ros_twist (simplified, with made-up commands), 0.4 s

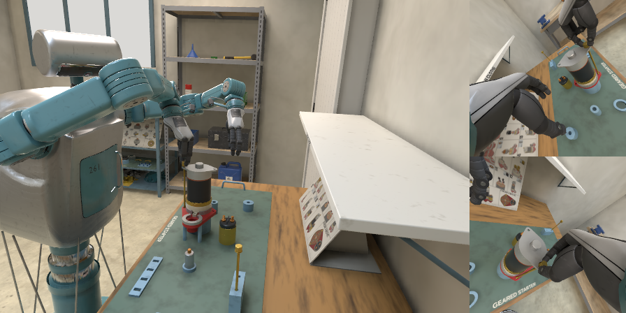R 416 22 1035, 0 1 -100, 63 -78 0, 2, tips 14 35 124, 16 58 125, 7 45 63. L 544 171 1048, 1 0 -100, -34 94 0, 71, tips 16 -4 124, 24 -90 125, 7 -90 125. Base. Camera 689 -817 1327, -13 95 -30, 99 15 4

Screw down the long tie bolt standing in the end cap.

right_twist: {linear: {x: -0.001, y: 0.000, z: 0.001}, angular: {x: 0.00, y: 0.00, z: -0.14}}
right_gripper: {position: 0.005}
right_thumb: {thumb_x: -0.005, thumb_y: -0.043, thumb_z: 0.011}
right_index: {index_x: -0.004, index_y: 0.035, index_z: 0.011}
right_middle: {middle_x: 0.000, middle_y: 0.000, middle_z: 0.000}
left_twist: {linear: {x: 0.000, y: 0.000, z: 0.000}, angular: {x: 0.00, y: 0.00, z: 0.00}}
left_gripper: {position: 0.071}
left_thumb: {thumb_x: 0.000, thumb_y: 0.000, thumb_z: 0.000}
left_index: {index_x: 0.000, index_y: 0.000, index_z: 0.000}
left_middle: {middle_x: 0.000, middle_y: 0.000, middle_z: 0.000}
cmd_vel: {linear: {x: 0.000, y: 0.000}, angular: {z: 0.000}}
